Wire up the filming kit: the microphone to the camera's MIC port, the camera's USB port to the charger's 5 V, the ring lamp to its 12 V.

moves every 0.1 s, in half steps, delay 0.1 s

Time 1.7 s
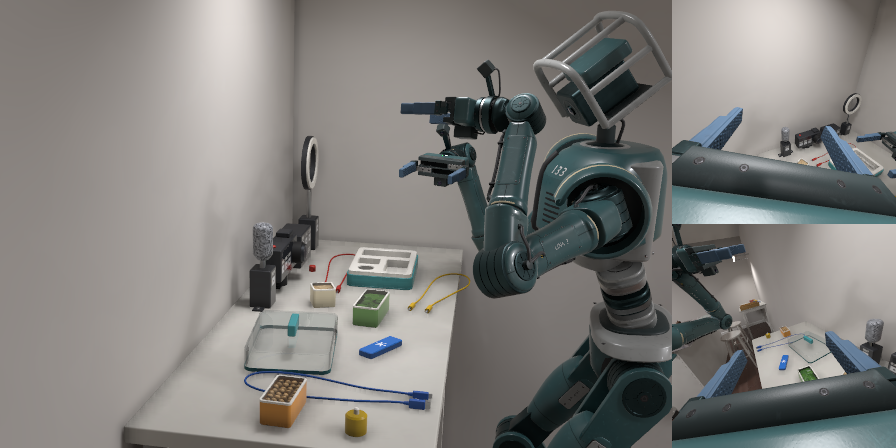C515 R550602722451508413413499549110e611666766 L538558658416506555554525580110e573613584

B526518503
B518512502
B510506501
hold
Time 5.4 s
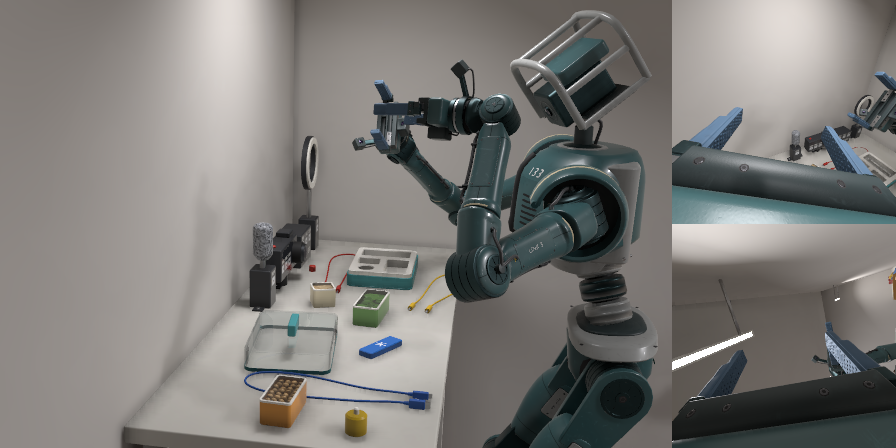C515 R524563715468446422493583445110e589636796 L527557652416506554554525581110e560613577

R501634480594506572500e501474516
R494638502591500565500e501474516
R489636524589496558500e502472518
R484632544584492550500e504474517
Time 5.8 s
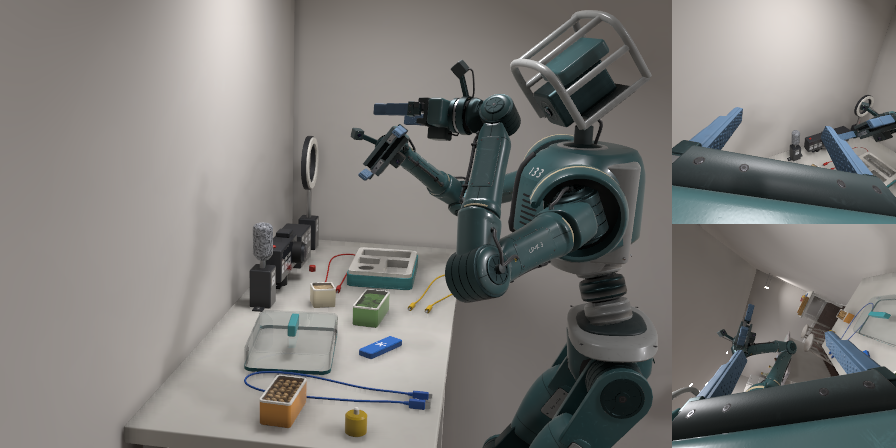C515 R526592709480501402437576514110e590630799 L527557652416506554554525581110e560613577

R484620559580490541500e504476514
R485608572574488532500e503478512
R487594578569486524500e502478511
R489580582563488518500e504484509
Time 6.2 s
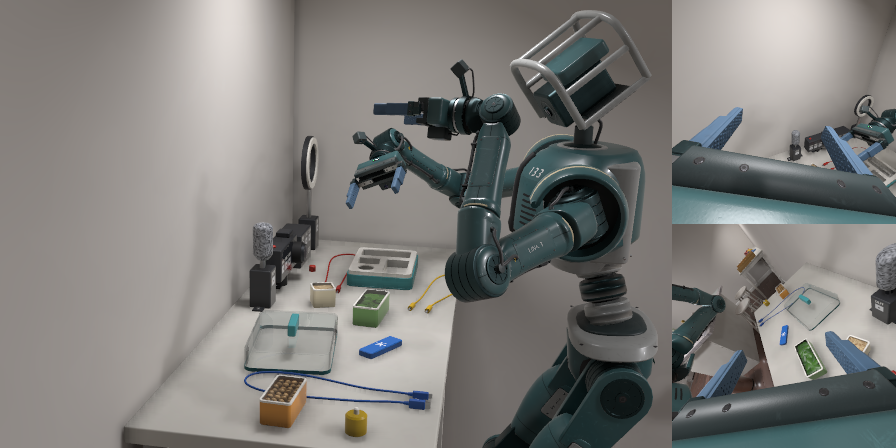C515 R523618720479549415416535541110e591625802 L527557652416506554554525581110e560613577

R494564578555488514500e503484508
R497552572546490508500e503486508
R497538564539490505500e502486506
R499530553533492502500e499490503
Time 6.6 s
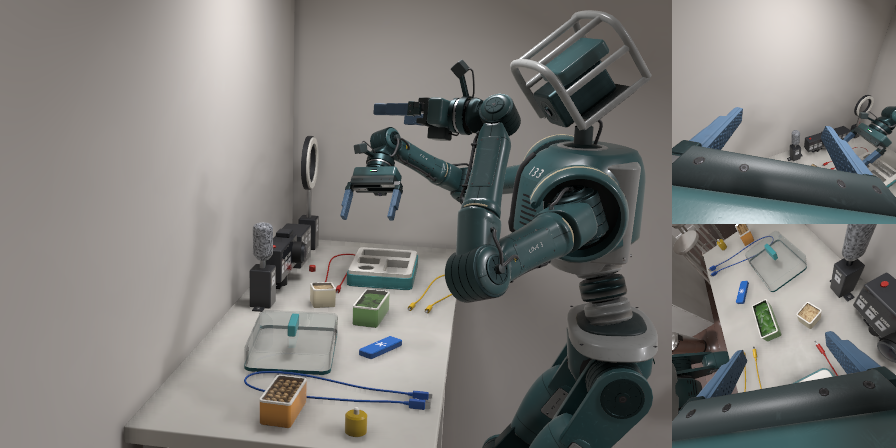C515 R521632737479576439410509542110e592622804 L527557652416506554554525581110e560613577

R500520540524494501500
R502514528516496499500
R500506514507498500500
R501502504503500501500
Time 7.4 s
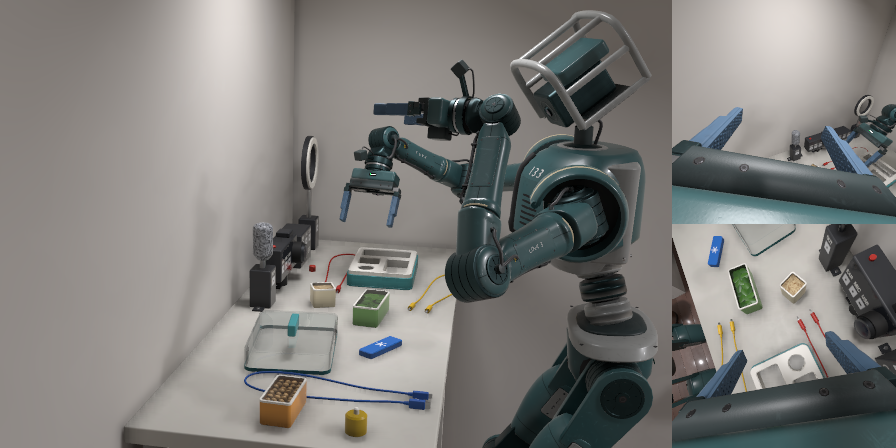C515 R521637747481587454408500538110e592620805 L527557652416506554554525581110e560613577

R483514499498492501460 L495524503497498492460
R469528497494484502460 L488546508493496483460
R451544494491474501460 L484568513492494474460
R445556493489470502460 L481582515492492469460
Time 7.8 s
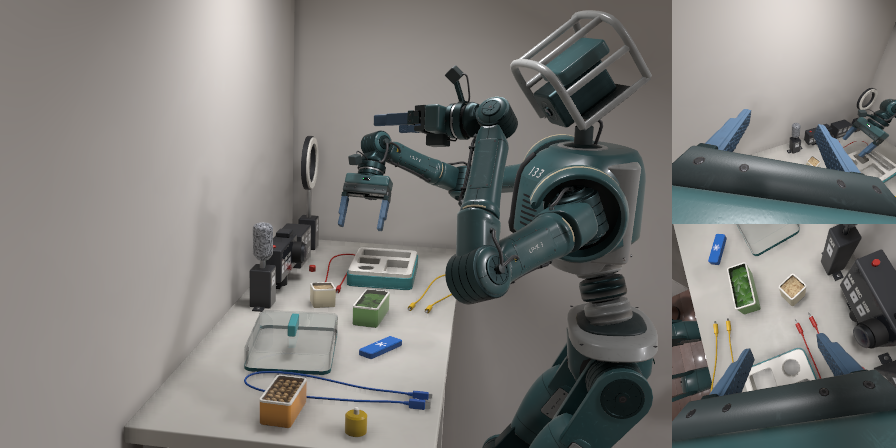C515 R517641746484585450405500530084e590621803 L526564653416515552554523581084e560613577

R450562490492474503460 L479588516491492468460
R463566488495482503460 L481588515488492467500
R477572487497490502467 L481588515488492467500
R488572486498496501500 L483588514490492466500
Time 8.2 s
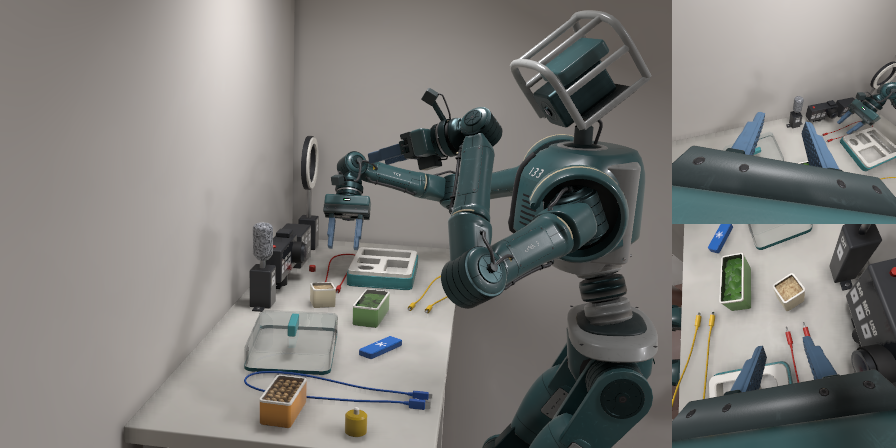C515 R508654744493582444401500514048e583625796 L522582657419537545554517583048e559615579

R494558487 L484588516490492466500
R496538491 L484586516490492466500
R499518496 L484586516488492467500e488510518
L486586514488492467500e493502507
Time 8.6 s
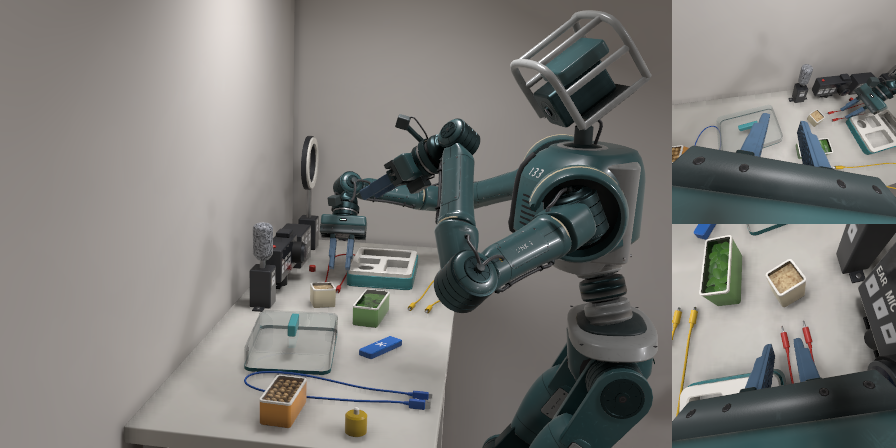C515 R507665742493582443401500513028e582630793 L518600660428559537552510585040e556618583

L486584514491492468500
R500500500 L484584513491492468500
L486586514490492466500e487512523
L486584514490492466500e488502518
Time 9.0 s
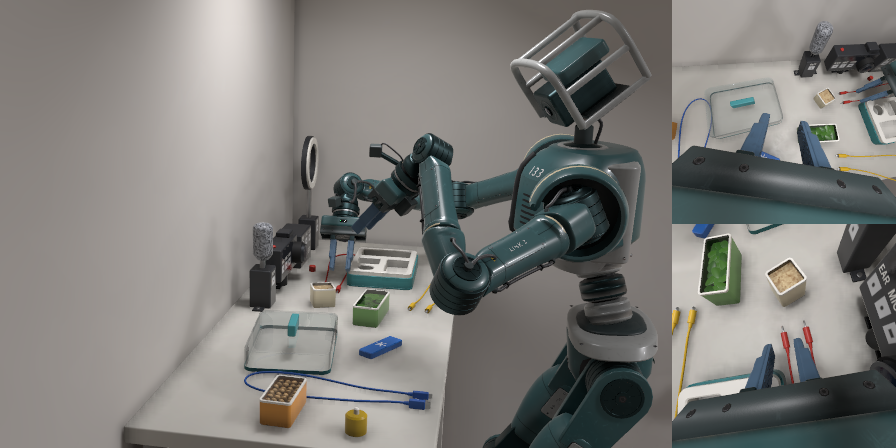C515 R507665742493582443401500513028e583630793 L514618663442577528548505587040e554620586

L487582516491492468500e487508520
L487576513490492471500
L491562511492494477500
L494540506494496484500
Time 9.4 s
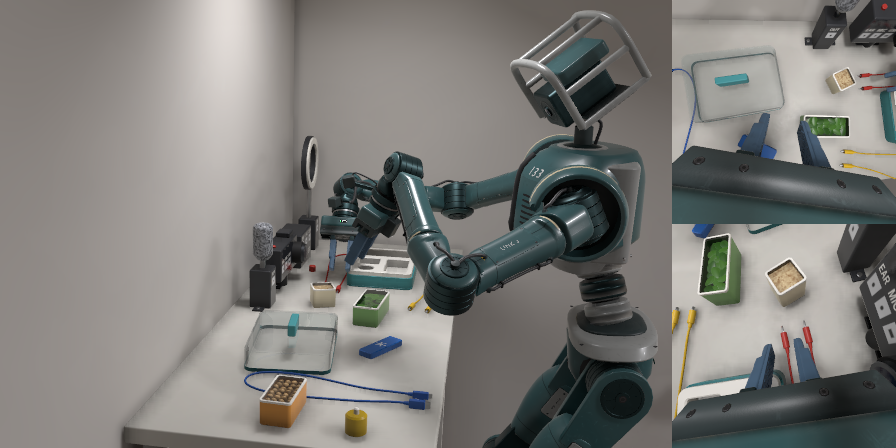C515 R507665742493582443401500513028e583630793 L511635666460590519544501590040e551622591

L499520503497498492500
hold
L500500500
hold
R501506497
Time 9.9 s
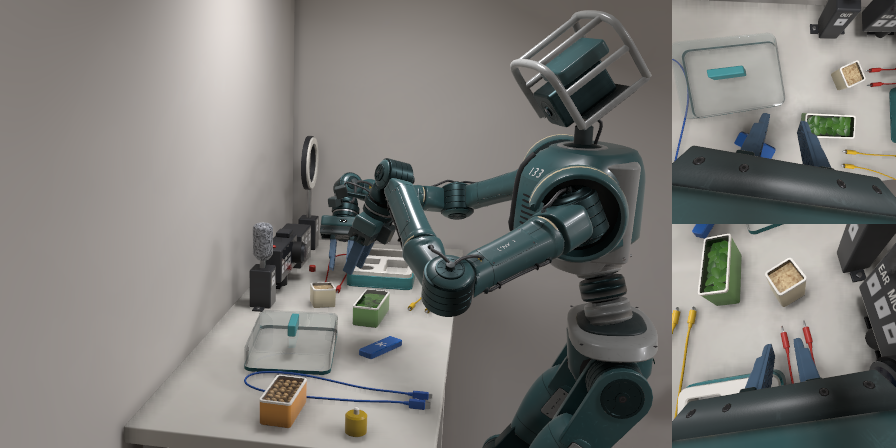C515 R507665742493582443401500513028e583630793 L511639666465592517542500591040e551623593

R500522493500498500500
R498536487
R497542485500498500500
R497538485
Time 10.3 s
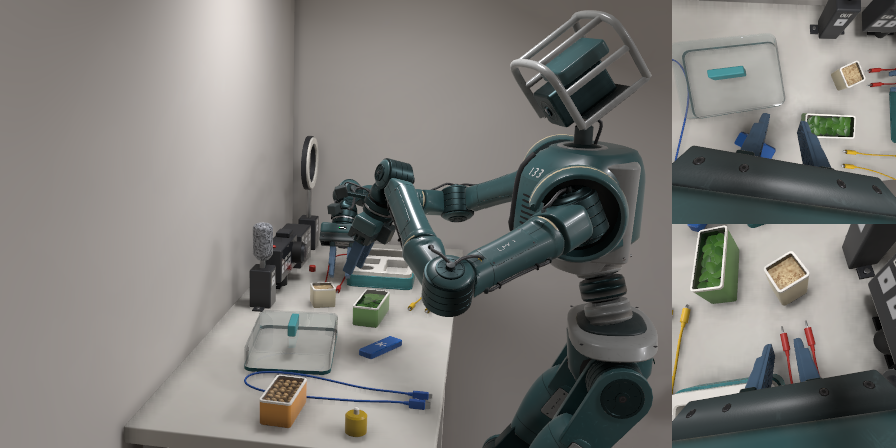C515 R507669740493582443401500512028e582632791 L511639666464592517543500591040e551623593

R499534488500498500500
R500530493
R501526497
R500524500
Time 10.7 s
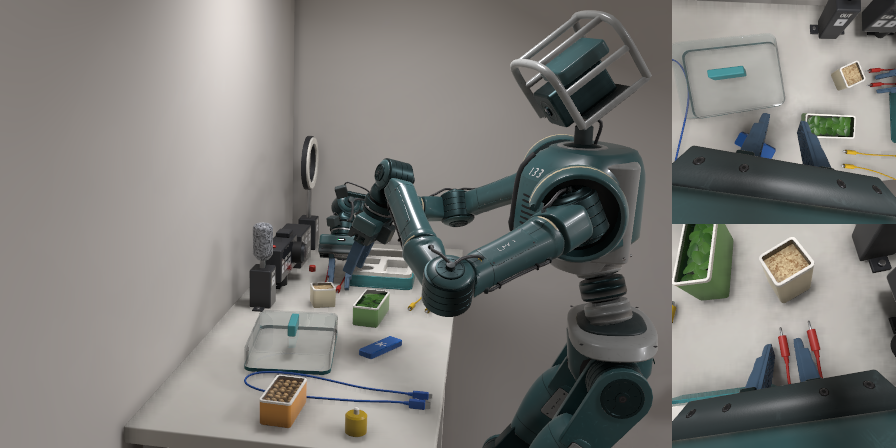C515 R506676738494582443401500511028e582635789 L511639666464592517543500591040e551623593

hold
hold
R500514500 L463522503500504500500
R500506500503500501472 L428542504501506502500
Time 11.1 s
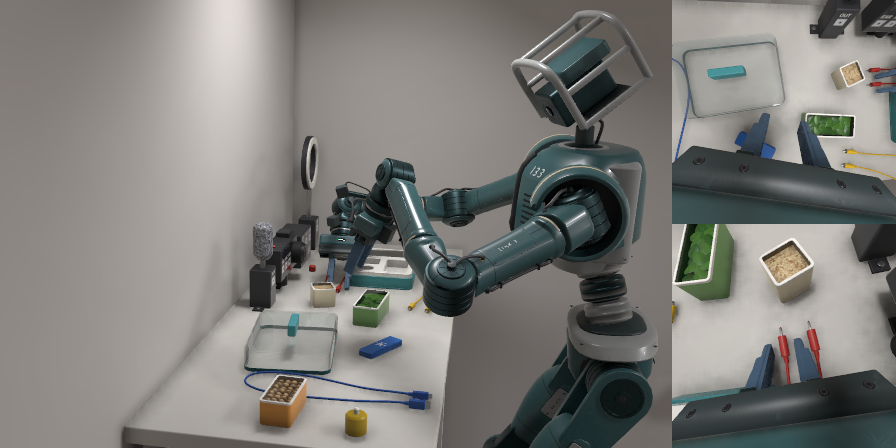C515 R506676738494581442401500511029e582635789 L511639666464592517543500590040e551623593

R502504499 L411552504501508502500
L413550503502508503500
L413550503502508503500
L420548503502508503500
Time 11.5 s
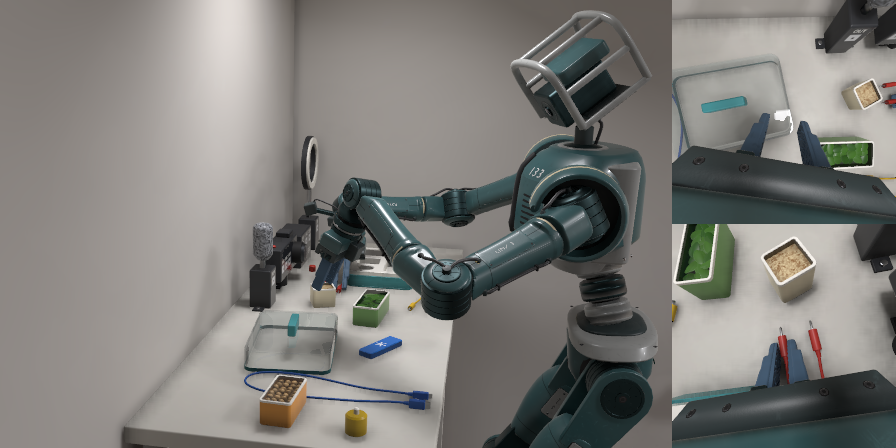C515 R507676738494582443401500510012e582635790 L496648667464591519547500588040e550626596

L449530503
R497502499 L479512502
R499486498
R498464497 L498500501501500502500
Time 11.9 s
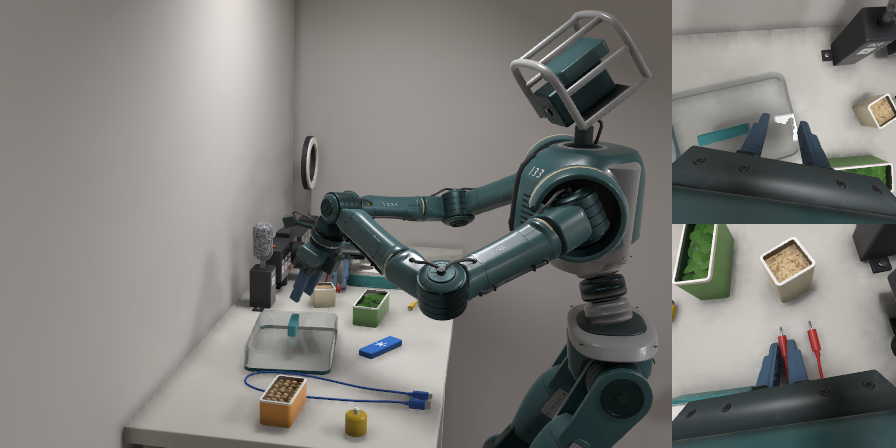C515 R507676738494582443401500510011e582635789 L485654667464591521550500586040e549627599

R498434494 L500500500
R499418491500502500500
R498420489499506498500
R496434486499512498500
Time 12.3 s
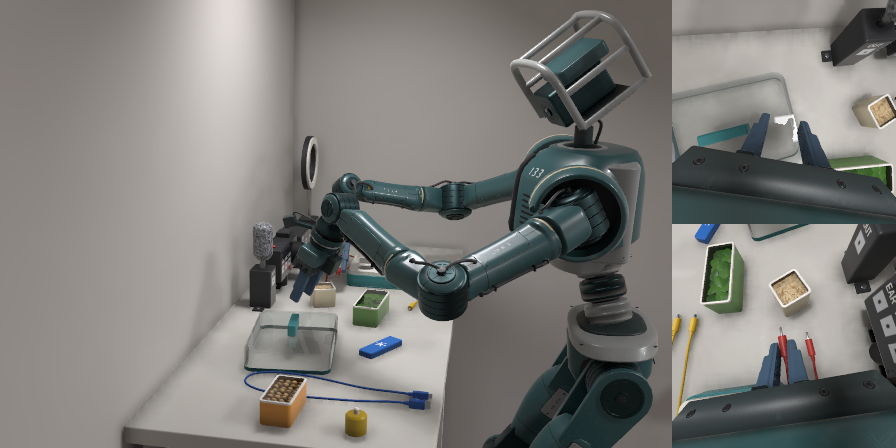C515 R506663736493582443401500512011e581630791 L484654667463591521550500586040e549627599

R492454481500520500500
R490472478500528500500
R488486474500534500500
R488494474498536501500e503512498
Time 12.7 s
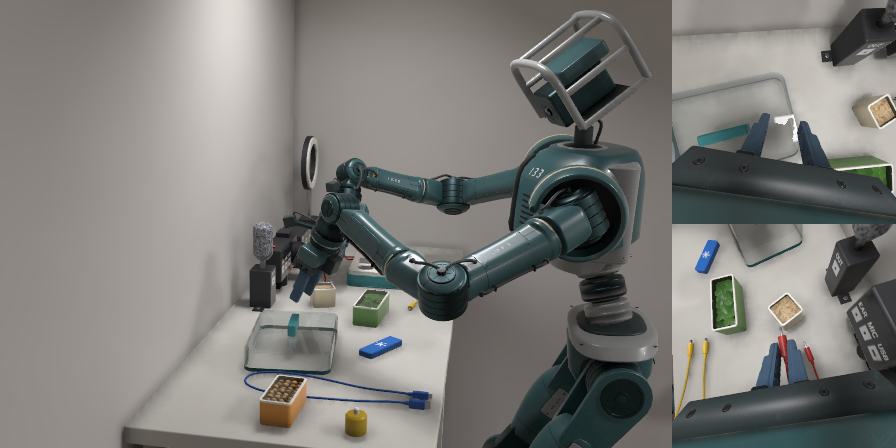C515 R504654732484582445404500528011e580627791 L484654667463591521550500586040e549627599

R488498472498538501500
R487496473498540501500
R488498474500540500500
R488498474500538500500
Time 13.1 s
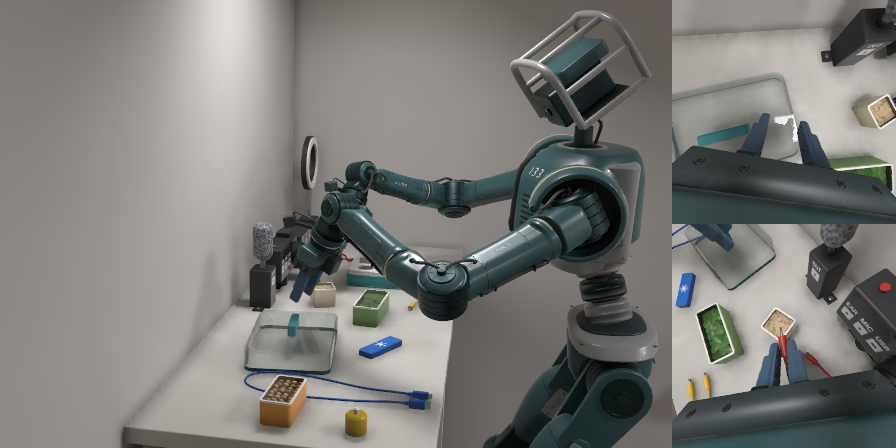C515 R502653727469582451415499553011e580629791 L484654667463591521550500586040e549627599

R490498473499538498500
R488496474499538498500
R489496476500540500500
R489498476500540500500
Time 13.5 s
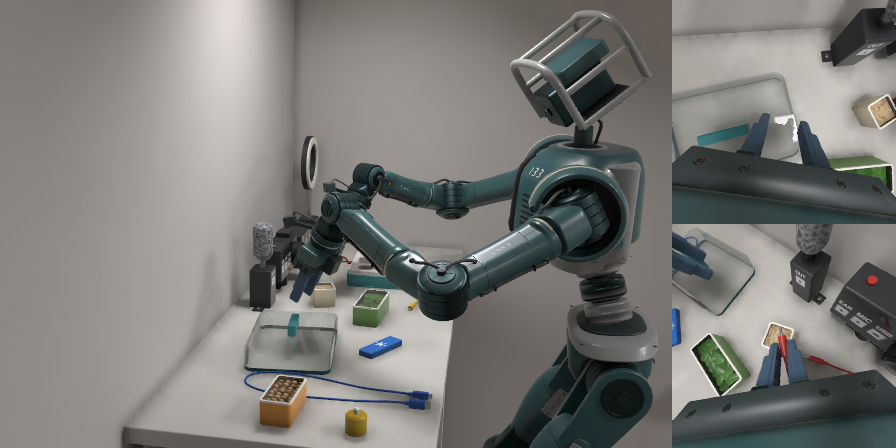C515 R499652721457582461433500574011e579629789 L484654667463591521550500586040e549627599

R491498475500540500500
R489496476500538500500
R489496476500538500500
R489496476498538501500
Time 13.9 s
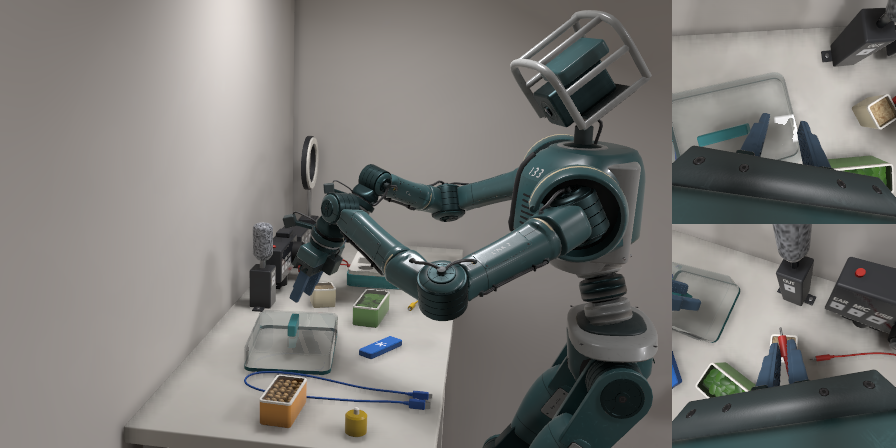C515 R497652716448582475456500590011e575630783 L484654667463591521550500586040e549627599

R492498477498540501500
R492498477500540500500
R492496477500538500500
R492498477500538500500
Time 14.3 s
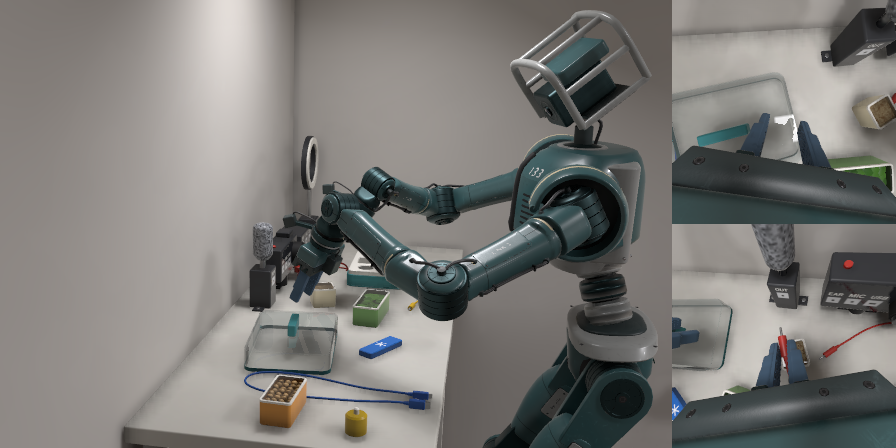C515 R495651711442581490484500599011e570630775 L484654667463591521550500586040e549627599

R492500477500538500500
R490502478500536500500
R483512485500530500500e480480463
R473524492500522500500e483474475
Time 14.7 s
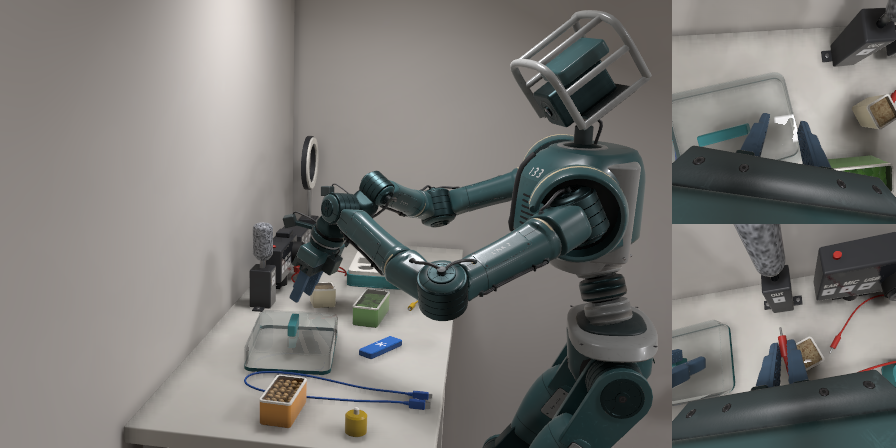C515 R493651707442581506510500600011e566629764 L484654667463591521550500586040e549627599

R462538501500512500500e488480482
R456548503e493494483
R461544507
R470532505498500501500
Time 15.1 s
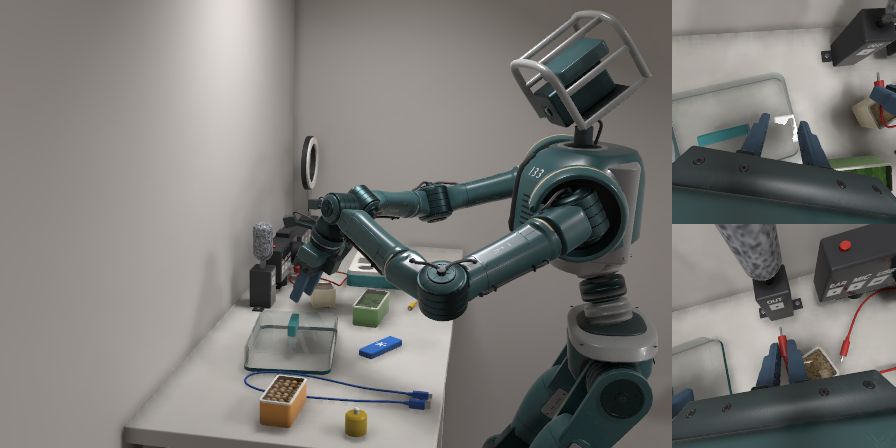C515 R485659707443581511518499598011e563625760 L484655667463591521550500586040e549627599

R483518504
R494508502500500500500
hold
hold
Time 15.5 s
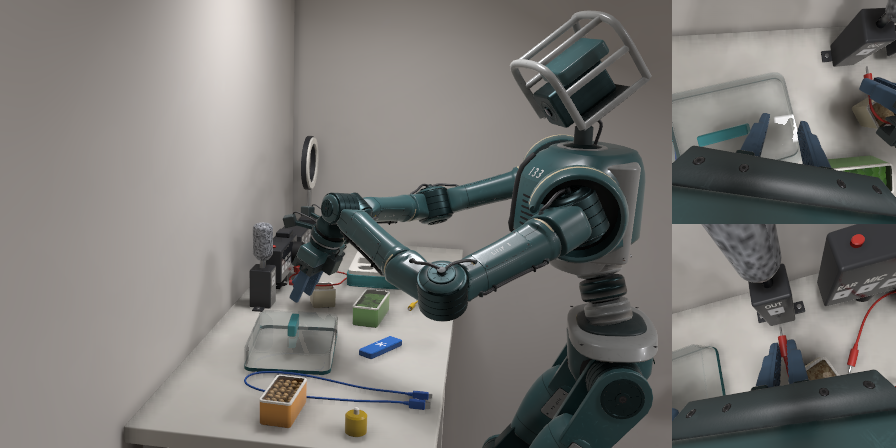C515 R482663707442581510518500598011e563626758 L484654667463591521550500586040e549627599

R485496503
R472496504
R475496502
hold
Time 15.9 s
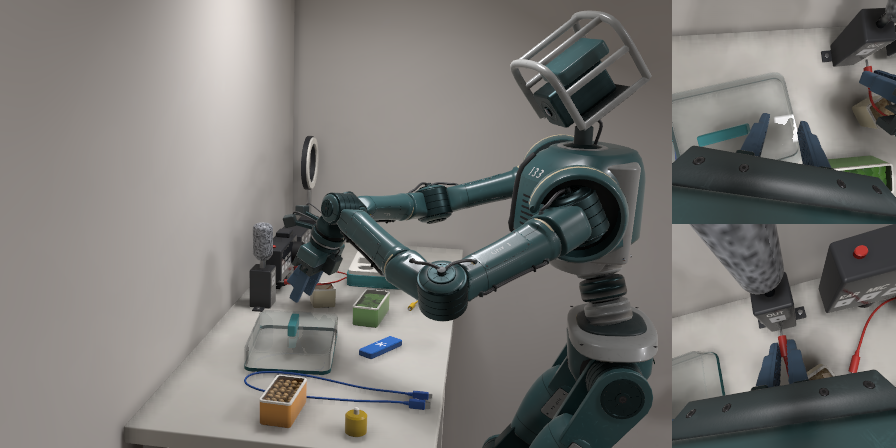C515 R478662708443581511518500598011e562625756 L484654667463591521550500586040e549627599

hold
hold
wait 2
R497500502
R492502503
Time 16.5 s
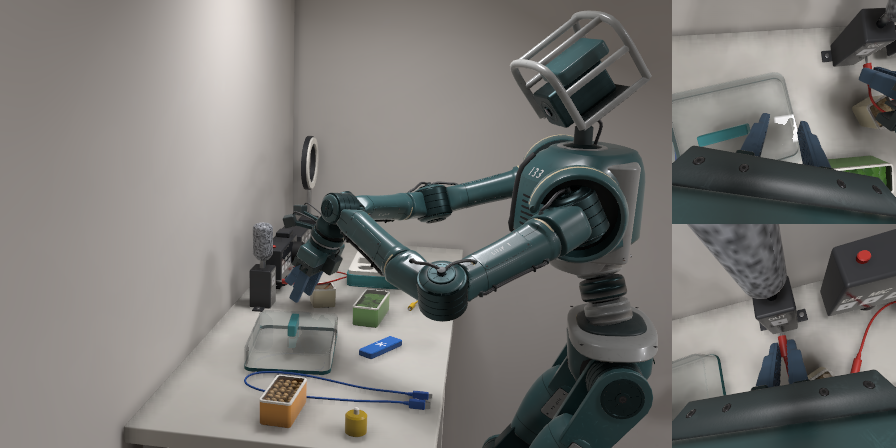C515 R478662708443581510518500598011e562624756 L484654667463591521550500586040e549627599

R489500502
R488500501
R487500502
R487500502
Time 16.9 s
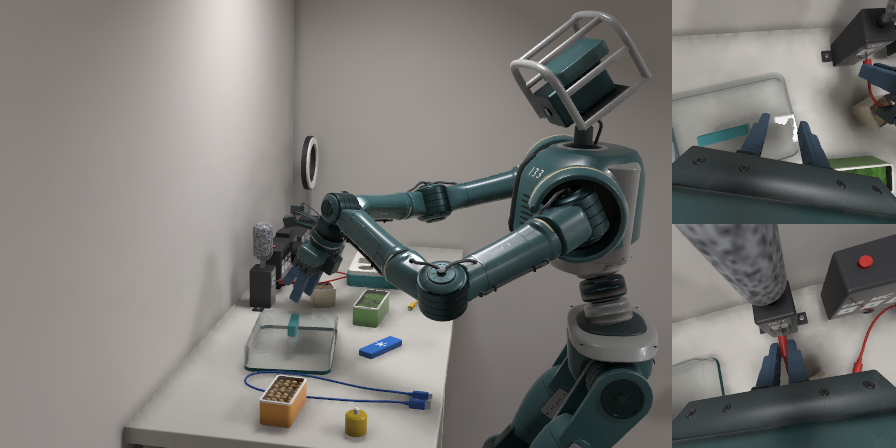C515 R476662709443581511518500598011e562624755 L484654667463591521550500586040e549627599

hold
hold
hold
hold
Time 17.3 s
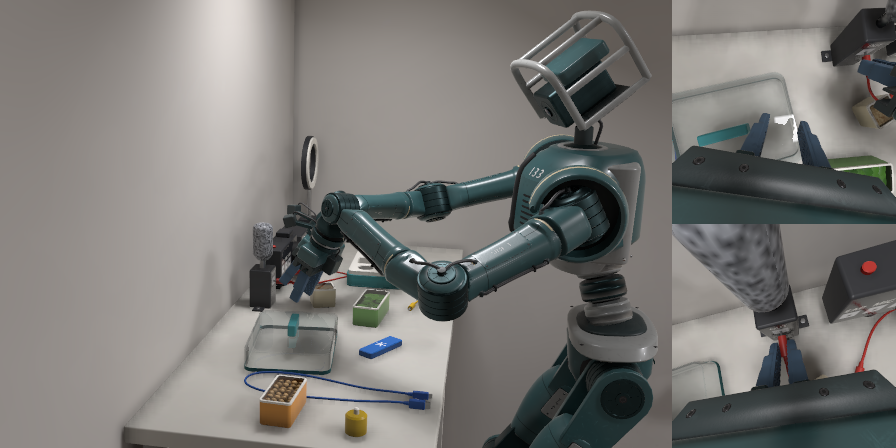C515 R475662709443581511518500598011e561623754 L485654667463591521550500586040e549627599

R494500502
R492500503
R485500503
R479500504
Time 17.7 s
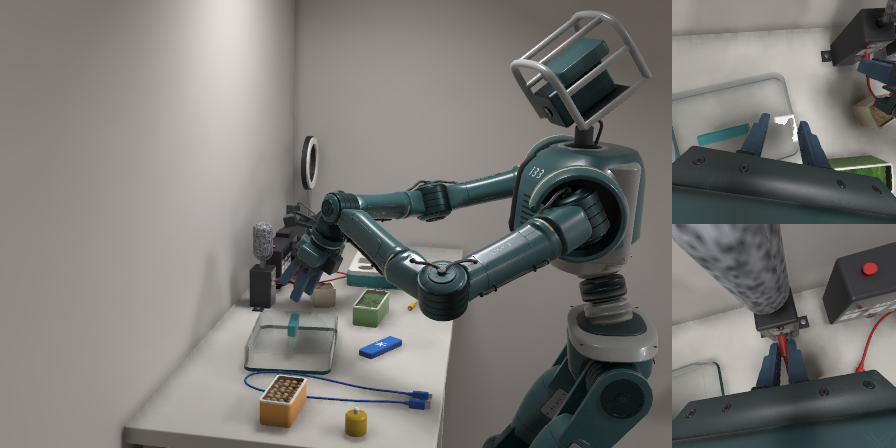C515 R474662709443582510518500598011e561623753 L485654667463591521550500586040e549627599

R477500506
R477502506
R488500503
R492500503
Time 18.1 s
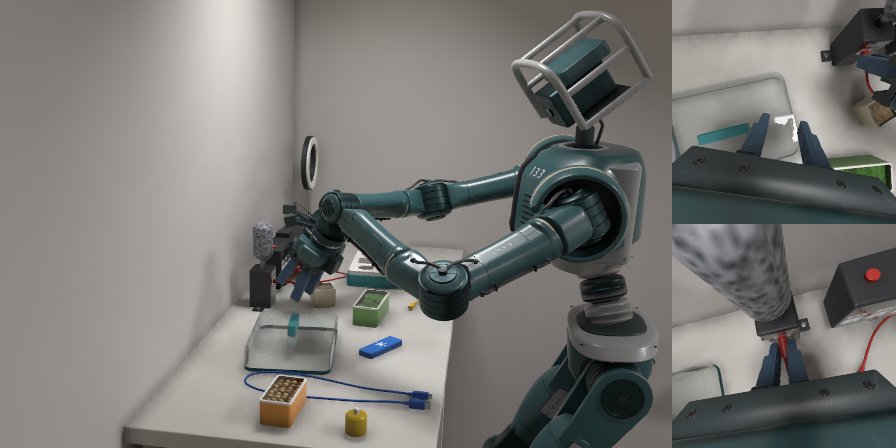C515 R473662709444582511518500598011e561622751 L485654667463590521550500586040e549627599

R497500502
R500500500
R500500500
hold
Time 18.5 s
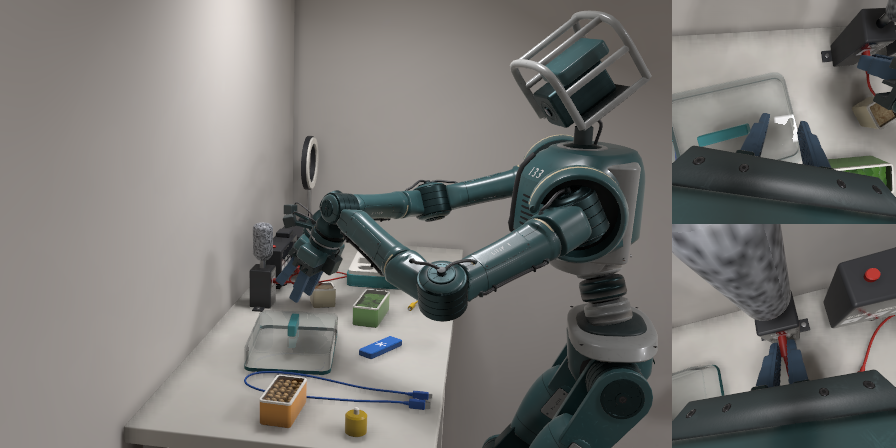C515 R473662709443581510518500598011e561622752 L484655667463591521550500586040e549627599

R500500500
hold
hold
hold
R500500500500500500511
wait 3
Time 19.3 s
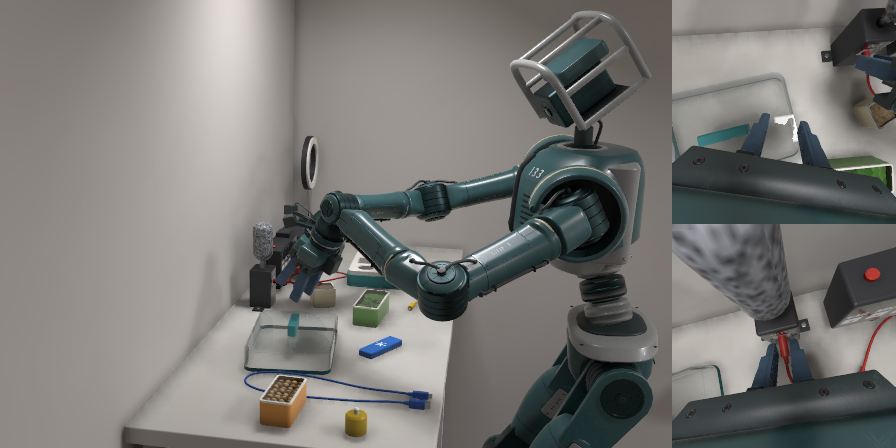C515 R473662709443581510518500598022e561622753 L484654667463591521550500586040e549627599

hold
R500500500
R504492499
R513478498
R523466499500498500520
R532460501501490502500
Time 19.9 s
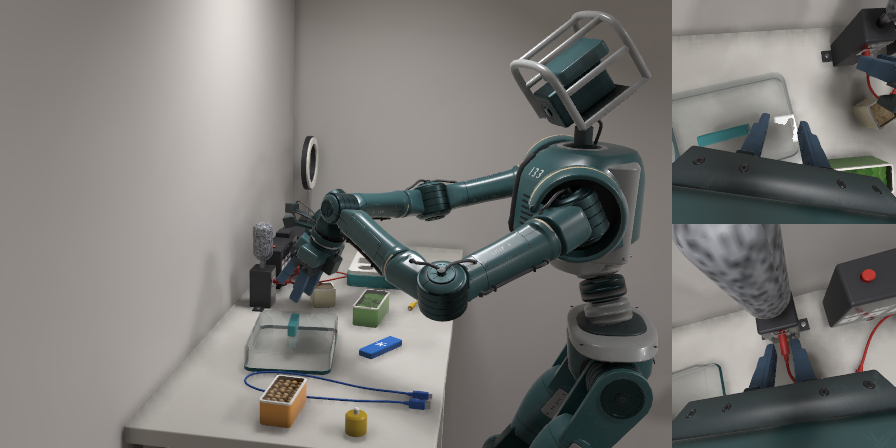C515 R474660709443581510518500598022e561622754 L484655667463591521550500586040e549627599

R529466507501480502500
R520480513503470501500
R514492517503464501500
R514496517503460501500
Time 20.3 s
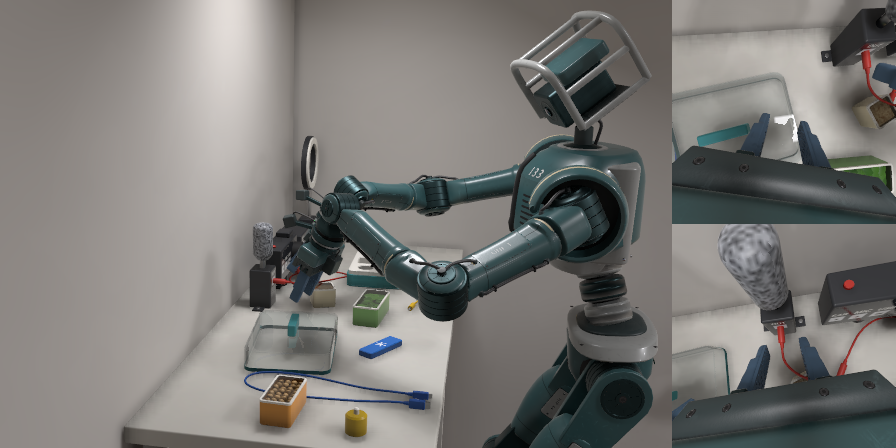C515 R479654710441581504505499600042e563621762 L484654667463591521550500586040e549627599

R514494517502460503500
R513494516502462503500
R514494517503462501500
R514494517503462501500
